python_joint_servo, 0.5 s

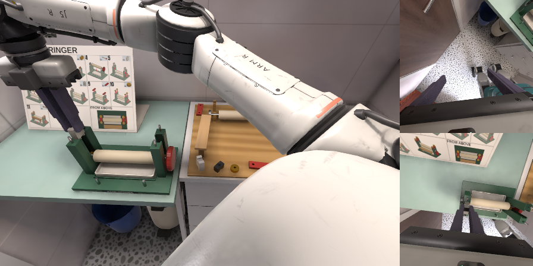R joints 104 10 -93 48 -79 99 89, 593 -103 1047, 0 0 -100, -77 -63 0, 15. L joints -12 129 43 110 135 -98 42, 335 286 1176, 0 0 -100, 0 -100 0, 128. Torso joints 359. Base. Head -48 42. Camera 126 -62 1334, 50 -55 -67, -74 -67 0
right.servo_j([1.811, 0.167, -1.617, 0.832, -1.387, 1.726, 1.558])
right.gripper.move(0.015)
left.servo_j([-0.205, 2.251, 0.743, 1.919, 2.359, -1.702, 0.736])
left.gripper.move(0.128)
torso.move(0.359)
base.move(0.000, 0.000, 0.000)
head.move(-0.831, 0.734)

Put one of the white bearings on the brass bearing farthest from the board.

right.servo_j([1.792, 0.176, -1.622, 0.854, -1.394, 1.706, 1.570])
right.gripper.move(0.007)
